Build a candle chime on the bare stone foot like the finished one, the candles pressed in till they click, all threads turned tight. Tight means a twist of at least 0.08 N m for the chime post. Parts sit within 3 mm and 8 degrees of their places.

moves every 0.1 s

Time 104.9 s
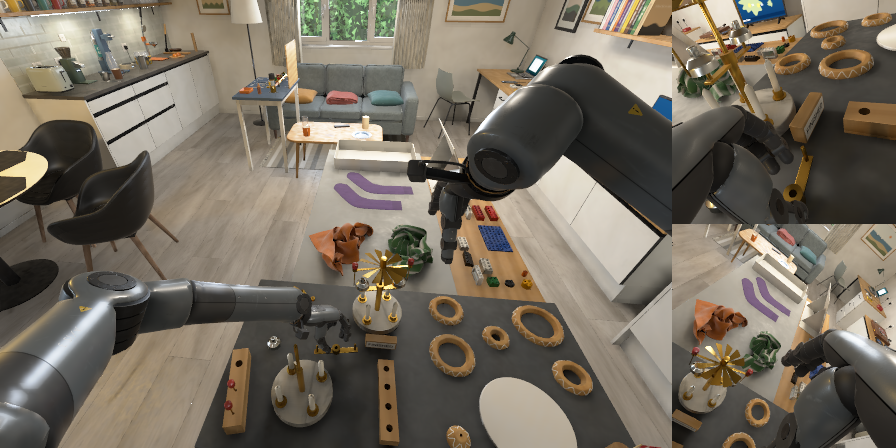C539 R545578342500600500517500599096t517487622i529606623m506607625r482607621e612560273 L503688359525594476423504436039t517481624i526425624m506426624r487460567e425585308

L499517499
L500510499500500500500
hold
hold
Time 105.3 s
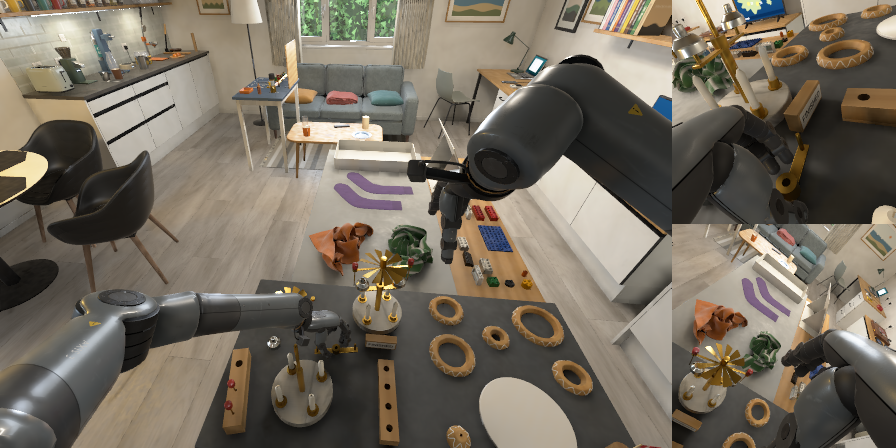C539 R545578342500600500517500599096t517487622i529606623m506607625r482607621e612560273 L503693359525594476423504436039t517481624i526425624m506426624r487460567e427590306

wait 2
Lt500496500i500502500m500503500
Lt500494500i500504500m500505500
Li500504500
Lt500495500i500504500m500505500
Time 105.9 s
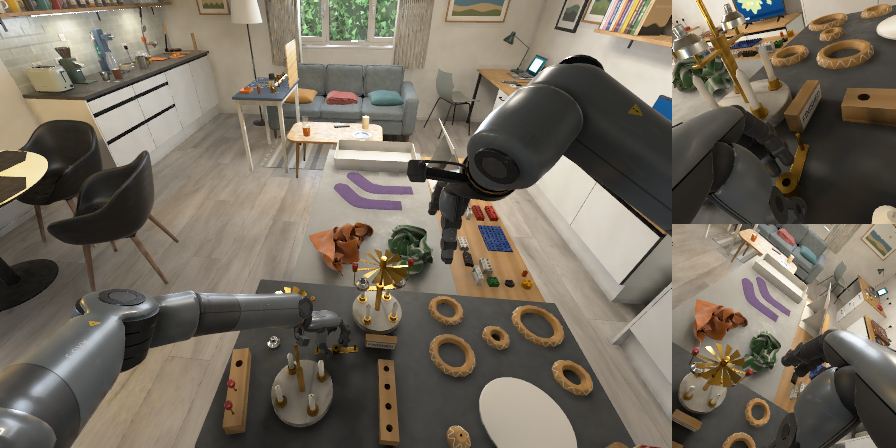C539 R545578342500600500517500599096t517487622i529606623m506607625r482607621e612560273 L503693359525594476423504436030t517476624i526428624m506430625r487460567e427590306

Lt500496500i500504500m500505500
Lt500496500i500504500m500505500
Lt500496500i500504500m500505500
Lt500496500i500504500m500505500
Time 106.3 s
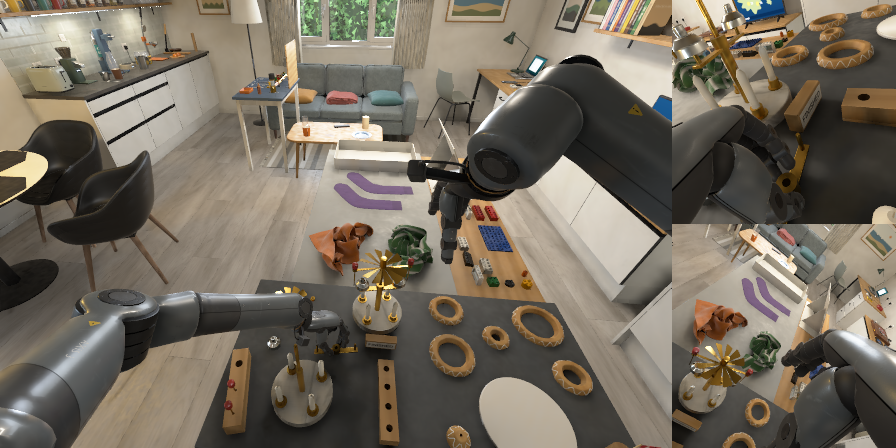C539 R545578342500600500517500599096t517487622i529606623m506607625r482607621e612560273 L503693359525594476423504436021t517472624i525433624m506435625r487460567e427590306

Lt500496500i500504500m500505500
Lt500495500i500504500m500505500
Lt500501500i500504500m500500499
Lt500498499i500500501m500501499
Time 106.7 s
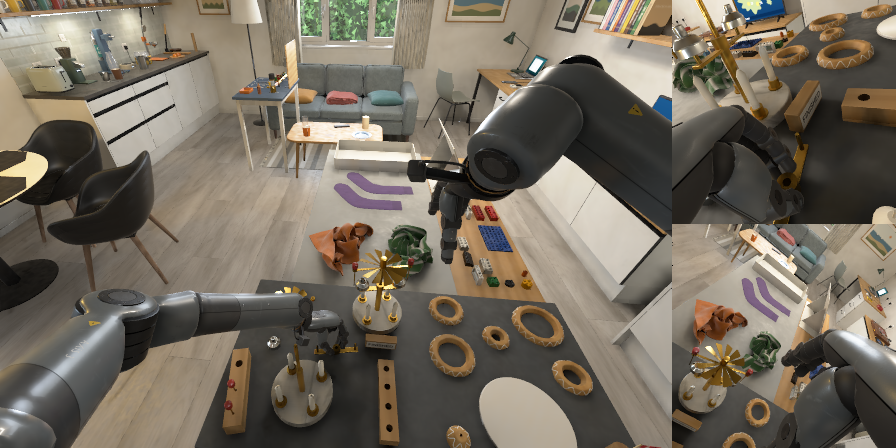C539 R545578342500600500517500599096t517487622i529606623m506607625r482607621e612560273 L503692359525594476423505436016t517470624i525437625m506438625r487460567e427590306

Lt501485495i500505498m500507497r500500499
Lt503472490i499511496m500513495r500500497
L499498500i499512495
L496489502m500513495r500500497
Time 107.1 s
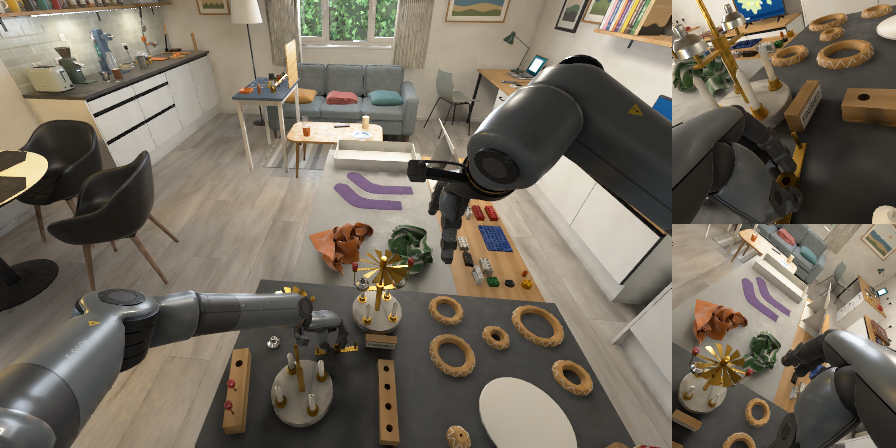C539 R545578342500600500517500599096t517487622i529606623m506607625r482607621e612560273 L502692359525594476423504436012t517467623i525437624m506439625r487460564e427590306

L491478504500501500500m500513494r500500497
L478470508500502499500t503477491r500500497e477479501
L464466510500503499500t503475490i499513496m500514493r500500497
L457460510499504500500t503472488i499515495m500515492r500500497
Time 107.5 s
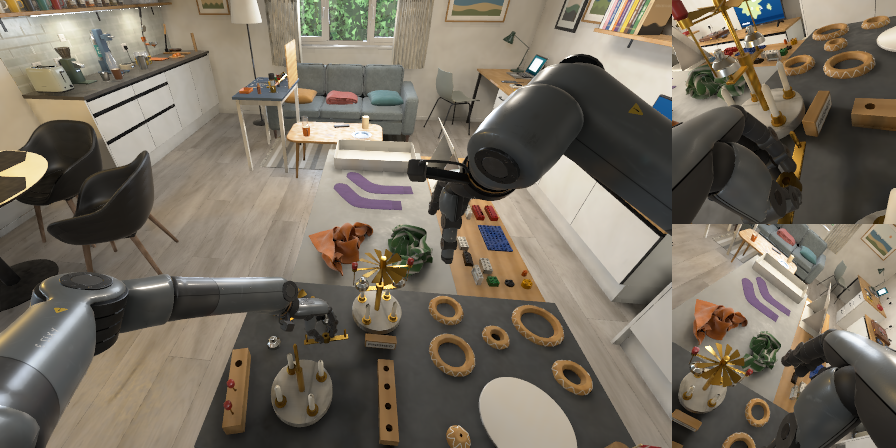C539 R545578342500600500517500599096t517487622i529606623m506607625r482607621e612560273 L493680362525594476421505438012t517467623i525437624m506439625r487460561e417582306

L456456506499505500500t504469486i499516494m500517491
L459452500500506500500t504468485i499518493m500518491r500499498
L464449493500507500500r500499498e468467486
L475446483499507500500e470463483
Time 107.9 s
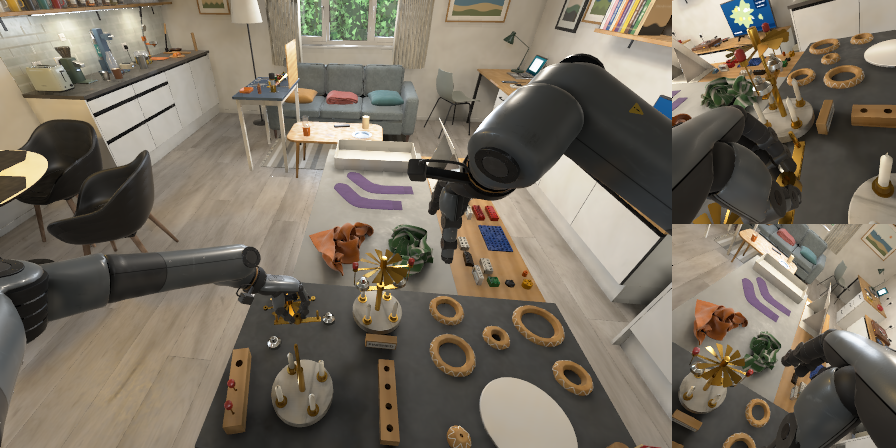C539 R545578342500600500517500599096t517487622i529606623m506607625r482607621e612560273 L476660362522594475416505445011t517466623i525437624m506439625r487459558e403569300

L484446474499507500500e472463480
L496449464499507500500r500499499e475463478
L508455457499507500500
L518464454499507500500
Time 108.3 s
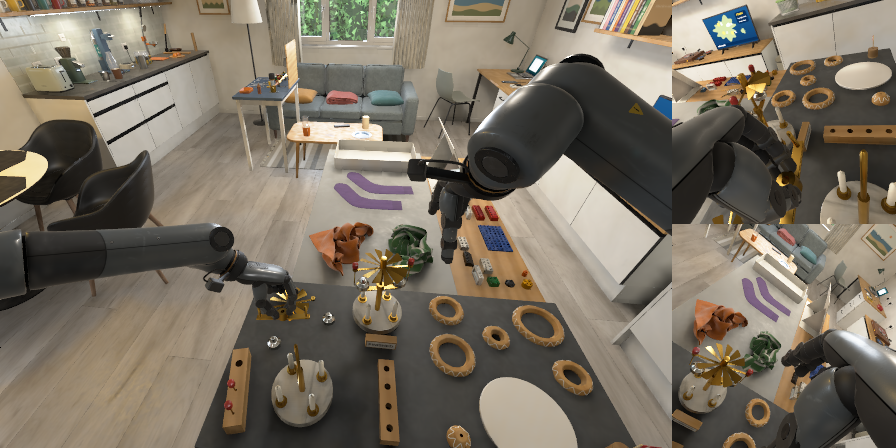C539 R545578342500600500517500599096t517487622i529606623m506607625r482607621e612560273 L473638348519594473411505454011t517466623i525437624m506439625r487458557e392553291

L523474455499506500500
L522488464499504500500
L516500477499502499500
L508504489
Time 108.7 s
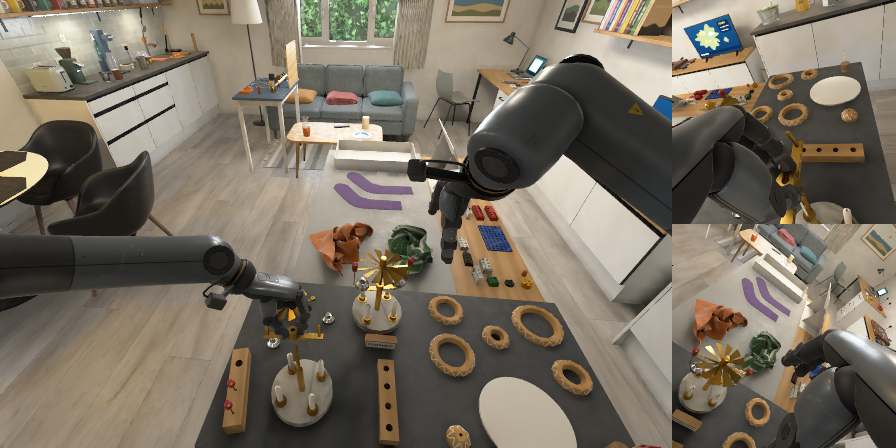C539 R545578343500600500517500599096t517487622i529606623m506607625r482607621e612560273 L481632332517594471409504459011t517465623i525437624m506439625r486458557e389549287

hold
L500500499
Lt502476490i499514495m500516492r500499499
L500500499500501500500t501479492i499513496m500514493
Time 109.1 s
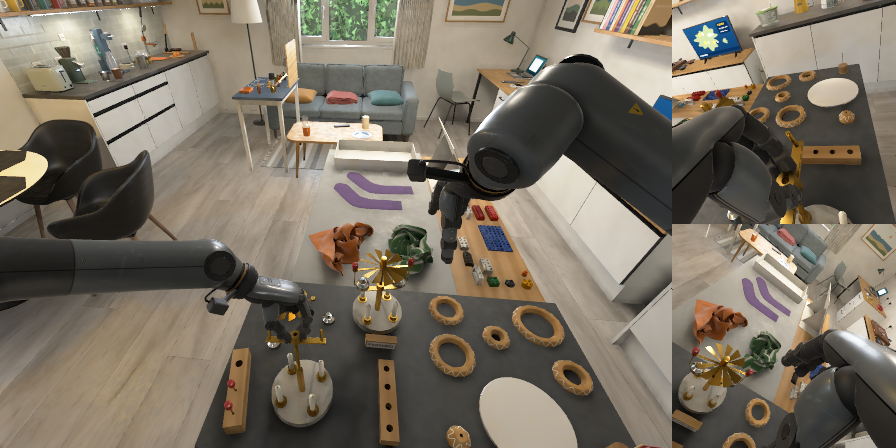C539 R545578342500600500517500599096t517487622i529606623m506607625r482607621e612560273 L481633331518594471409505460011t517466623i525437624m506439625r486458556e389549287

L500502500503503501500
L500504500506506501500
L499504499508507501500
L499504498508507500500
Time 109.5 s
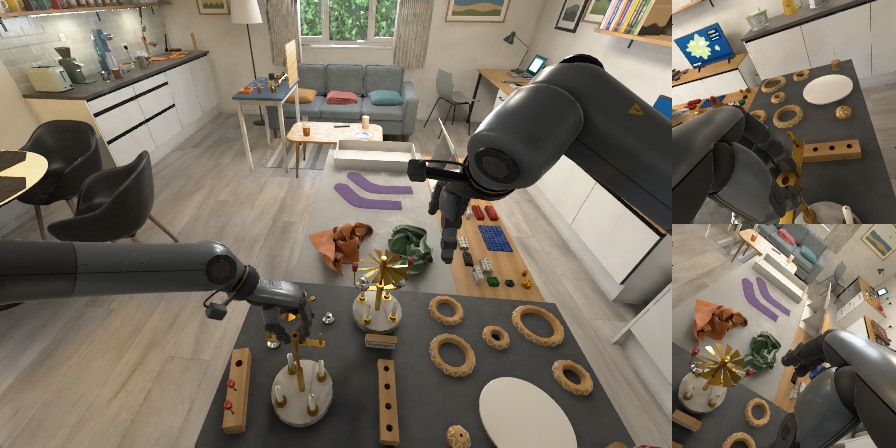C539 R545578342500600500517500599096t517487622i529606623m506607625r482607621e612560273 L481634331515596477406506467011t517466623i525437624m506439625r486457556e389549287

L499504497508507500500
L500504498507506500500
L500503499504504500500
hold
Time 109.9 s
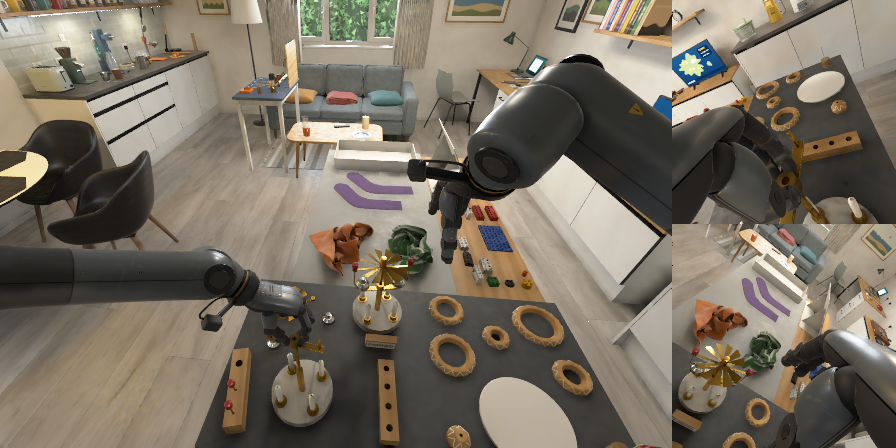C539 R545578343500600500517500599096t517487622i529606623m506607625r482607621e612560273 L481636331513598485403509476012t517466623i525437624m506439625r486457556e389550287

hold
hold
L500499500500498500500
L500501500500497500500
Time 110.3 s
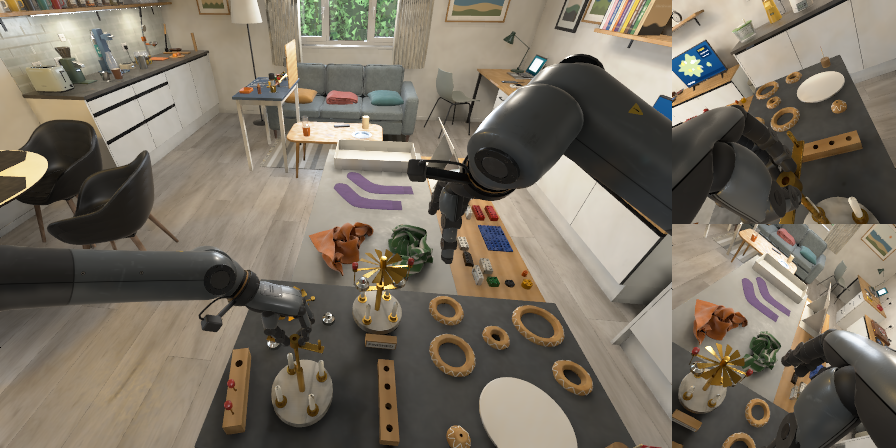C539 R545578342500600500517500599096t517487622i529606623m506607625r482607621e612560273 L481636331513598485404509475012t517466623i525437624m506439625r486457556e388550287

L500506499
L500511499500499500500e502502503
L500508500e502500503
hold
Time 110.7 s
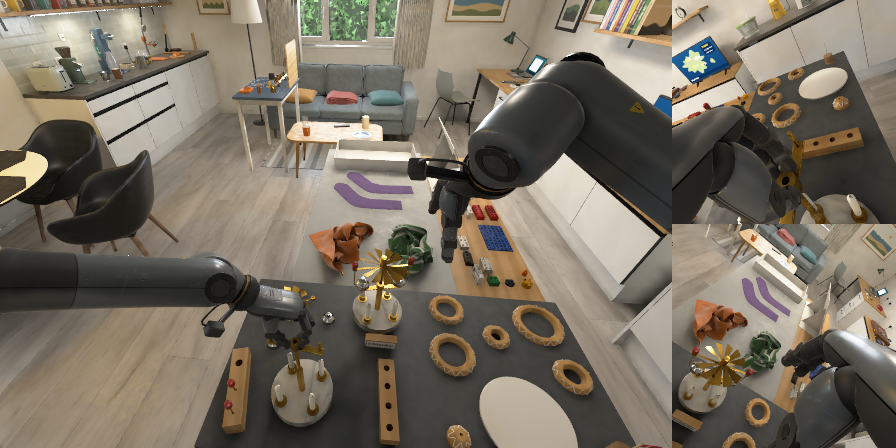C539 R545578342500600500517500599096t517487622i529606623m506607625r482607621e612559273 L481639331514598485404509473012t517466623i525437624m506439625r486457556e389550287

hold
hold
L500513499
L500527500
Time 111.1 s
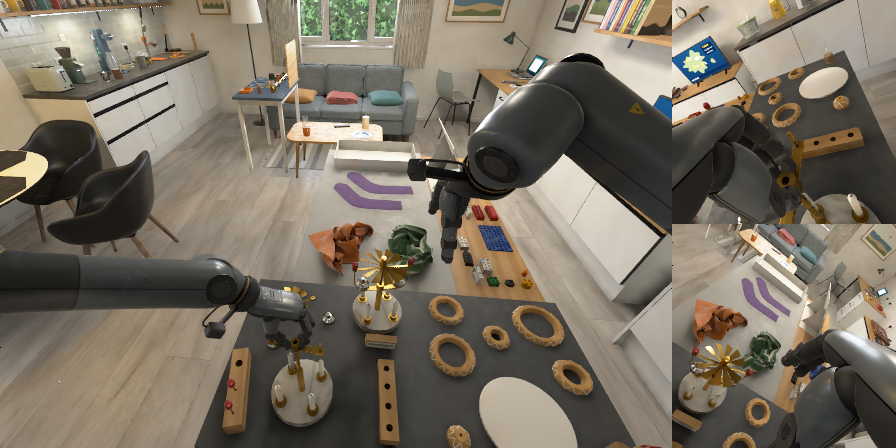C539 R545578343500600500517500599096t517487622i529606623m506607625r482607621e612560273 L481641331514598485404509473012t517466623i525437624m506439625r486457556e389551288

L500534500
L500535500t503475490i499514495m500516492r500500501
L500534500t503472488i499516494m500517491
L499530500t504469486i499518493m500519490
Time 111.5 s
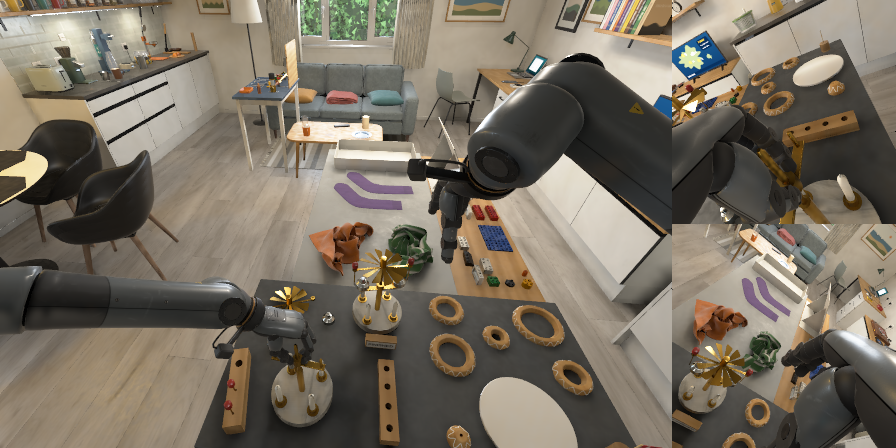C539 R545578342500600500517500599096t517487622i529606623m506607625r482607621e612560273 L481656331514598485404509473011t517466623i525437624m506439625r486457556e392560291

L499521500e506512505
L500513500t503472488i499516494m500517491e505505505
L500507499t503473489i499515494e502502502
L499505499t503472488i499515494
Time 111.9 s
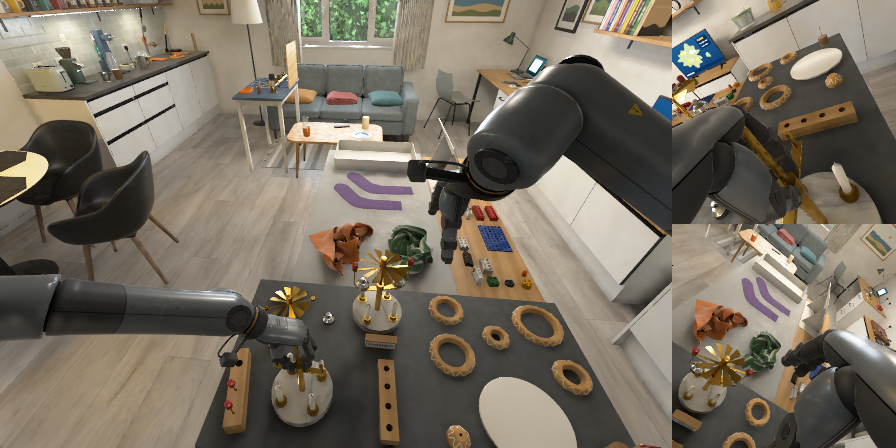C539 R545578343500600500517500599096t517487622i529606623m506607625r482607621e612560273 L481662332514598485404510473011t517467623i525438624m506440625r486457557e394564294

Lt504468485i499517493m500518490
hold
Lt502475490i499512495m500513493
L499504499t500491498i500504499m500505498
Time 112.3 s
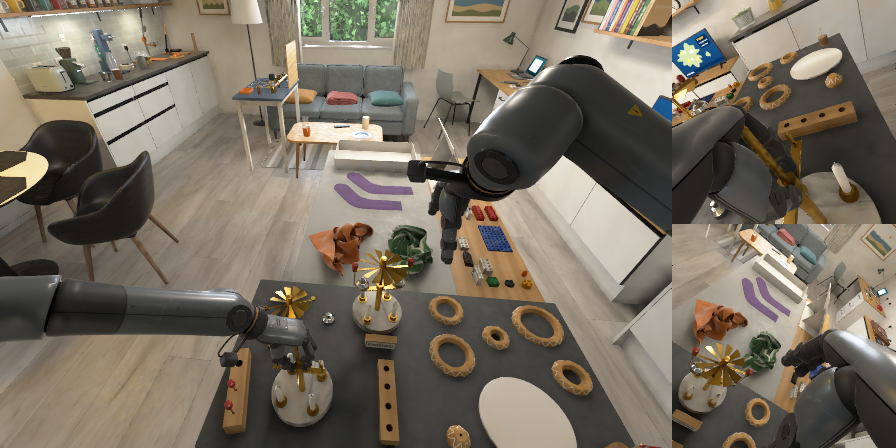C539 R545578343500600500517500599096t517487622i529606623m506607625r482607621e612560273 L481662332514598485404510473011t517467623i525438624m506440625r486457557e394564294

L499503499t500501500i500499500m500499500
Lt500501500i500499500
L499500499t500501500i500498500m500498500
L499488498t500502500i500498500m500497500
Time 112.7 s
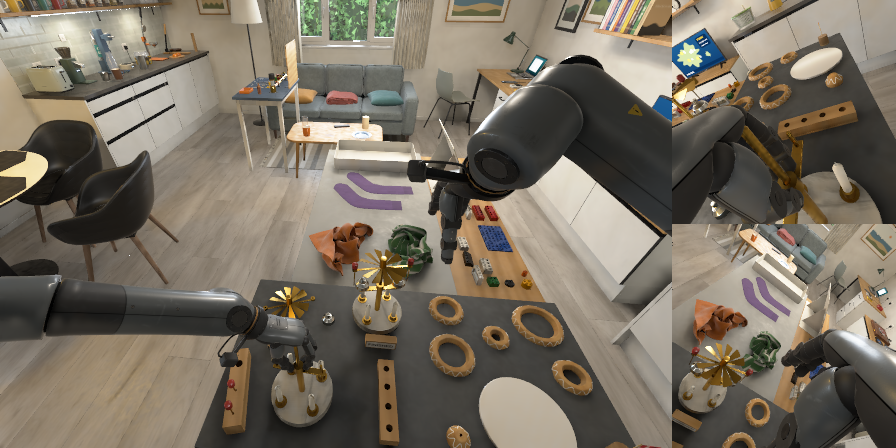C539 R545578342500600500517500599096t517487622i529606623m506607625r482607621e612560273 L481662332514598485404509473016t517470624i525436624m506438625r486457557e394564293

L499473498t500506500i500495500m500492500r500501501
L499458499t500511499i501489500m500488499r500501505
L500452500t499515500i501484501m500485500
L500455501t499514500i501486500m500486500r500501505
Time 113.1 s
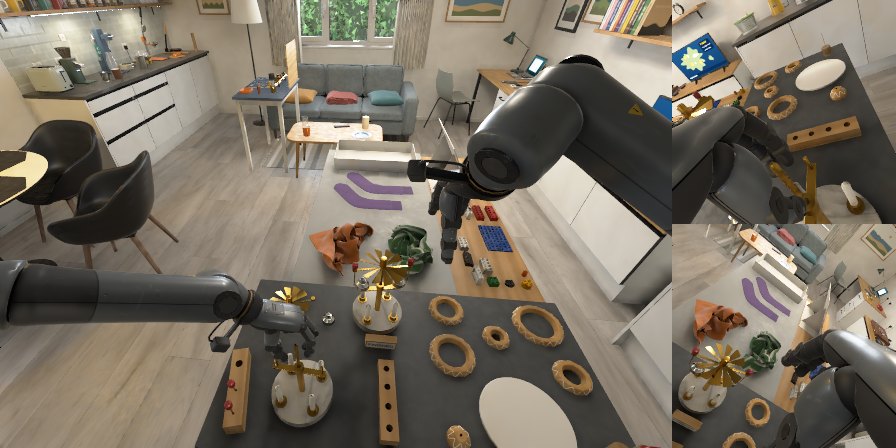C539 R545578343500600500517500599096t517487622i529606623m506607625r482607621e612560273 L481647331514598486404510473036t517479623i526425625m506427624r487458560e390555289

L498466504500499501500i501492500r500501505e496480493
L491491514501497502500i500498500
L484518524503495502500r500501504
L479537531504493503500
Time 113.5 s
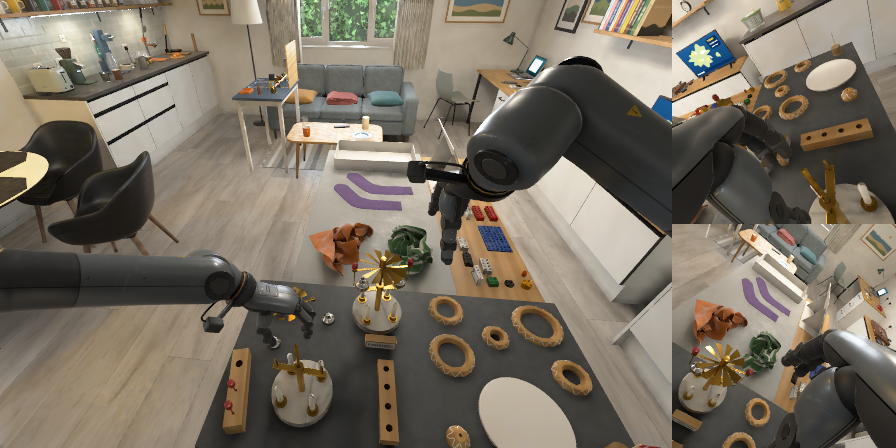C539 R545578343500600500517500599096t517487622i529606623m506607625r482607621e612560273 L477642337512599488405508469053t516488624i527418625m506418625r487459565e389552288

L477545534504492504500
L476548535505492504500
L476549534505493504500e514524515
L477549534505493505500e517526516
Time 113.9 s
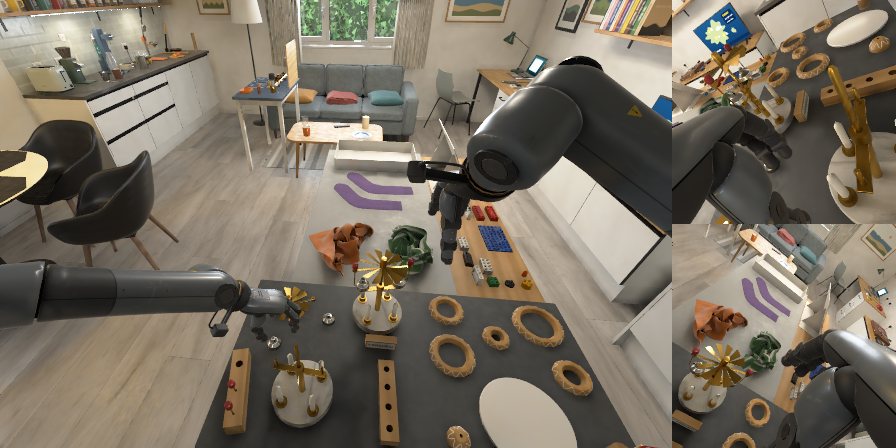C539 R545578342500600500517500599096t517487622i529606623m506607625r482607621e612560273 L467662352508600495409505459054t516488624i527418625m506418625r487460567e394562293

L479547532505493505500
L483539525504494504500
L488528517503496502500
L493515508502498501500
